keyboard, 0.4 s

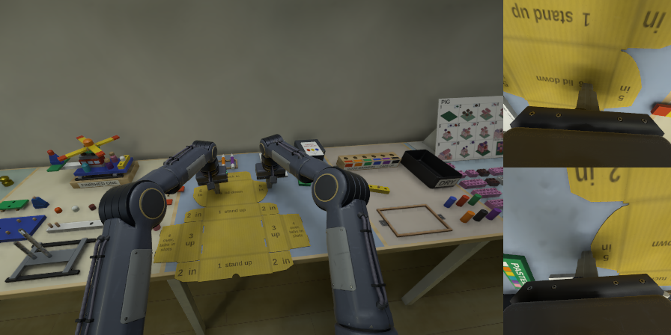R 74 599 646, 2 98 18, -99 4 -11, 0. L -140 597 613, 7 98 19, -99 9 -10, 0. Base. Camera 613, 0 62 79, 100 0 0

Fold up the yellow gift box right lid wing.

R> a5 r20
